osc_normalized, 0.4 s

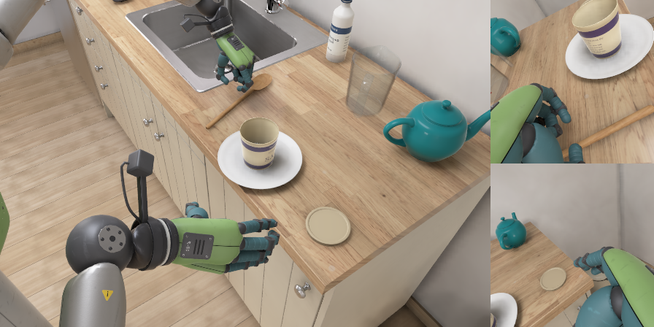R 496 29 1106, 26 72 -64, 94 -34 -1, 96, tips 15 -18 120, 21 108 123, 4 112 122, -13 113 118, -28 110 98. L 505 530 970, -11 -10 -99, -78 63 2, 17, tips 17 -25 106, 17 -69 107, 6 -43 75, -10 -40 66, -21 -39 60. Camera 498 -331 1630, 3 67 -74, 100 -4 0

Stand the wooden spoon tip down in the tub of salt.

[0.000, 0.000, 0.000, 0.000, 0.000, 0.000, -0.99, 0.000, 0.000, 0.000, 0.000, 0.000, 0.000, 0.000, 0.000, 0.000, 0.000, 0.000, 0.000, 0.000, 0.000, 0.000, 0.000, -0.012, -0.106, 0.001, 0.000, -0.016, 0.66, 0.000, 0.000, 0.000, 0.000, 0.000, 0.000, 0.000, 0.000, 0.000, 0.000, 0.000, 0.000, 0.000, 0.000, 0.000]
